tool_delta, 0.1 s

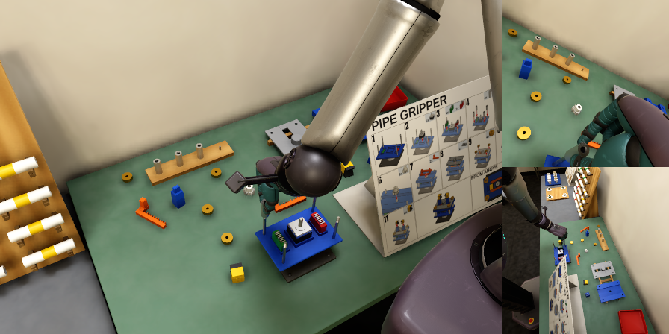R 29 653 515, -8 100 -2, -24 0 97, 3, tips 16 34 125, 16 59 125, 7 46 63, -10 43 56, -22 42 51. Camera 807, 0 73 68, 100 0 0

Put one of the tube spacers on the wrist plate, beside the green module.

R497500531500500500497t501510497i501492497m500500500r500500500l500500500
